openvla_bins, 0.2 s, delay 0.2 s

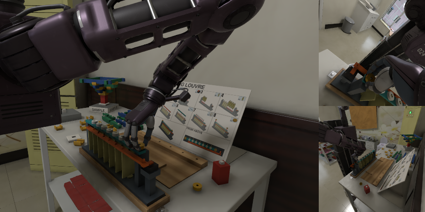R -49 101 504, -3 97 23, -76 13 -64, 17, tips 10 24 104, 21 52 105, 4 56 105, -8 35 47, -18 35 43. Base. Camera 1143, 2 -97 -23

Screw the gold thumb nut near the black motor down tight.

128 128 128 128 126 129 8 128 128 128 128 128 128 128 128 128 128 128 128 128 128 128 128 128 128
